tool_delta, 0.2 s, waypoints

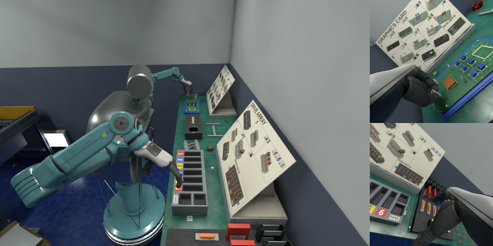R -84 461 426, 0 100 0, 92 0 -39, 96, tips 15 -12 123, 21 106 124, 4 106 125. L 12 619 1549, 4 100 2, -100 4 3, 4, tips 15 -36 124, 24 -55 125, 6 -55 126. Base. Camera 701, -1 52 86, 100 3 0

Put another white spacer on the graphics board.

R500500500t500500500i500500500 L500500503500500500496t500495499i499503499m500502499 B500500500
